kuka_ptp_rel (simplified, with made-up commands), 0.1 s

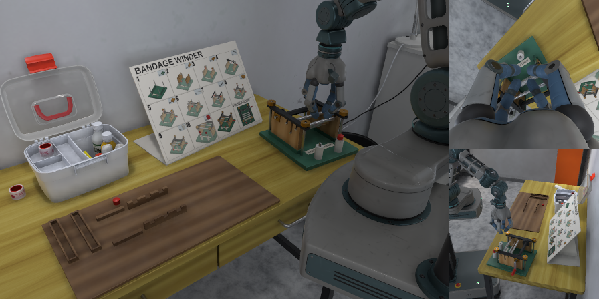R joints 111 -81 14 117 0 49 -11, 294 -325 167, 0 0 -100, 95 -32 0, 24, tips 0 -22 157, 21 0 157, 0 21 157, -21 0 157. Torso joints 582. Base. Camera 32 637 624, 44 -73 -52, -86 -52 0

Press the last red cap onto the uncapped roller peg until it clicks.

PTP_REL {A1 -2.01, A2 -2.19, A3 0.74, A4 0.07, A5 0.24, A6 -0.82, A7 2.24}
GRIP(24.6)
